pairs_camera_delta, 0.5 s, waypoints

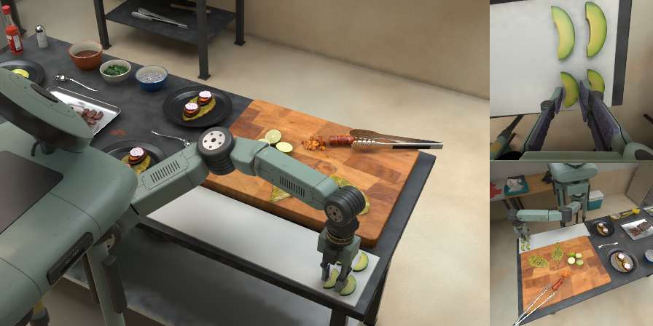R 215 279 1510, -1 76 65, 82 38 -43, 29. Base. Camera 1228, 1 -75 -66

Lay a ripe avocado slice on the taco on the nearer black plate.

position x=+0 y=+0 z=+0 rotation rx=+0.4 ry=-0.6 rz=-0.3 grip=-9 | base forward=+0 left=+0 turn_left=+0.0
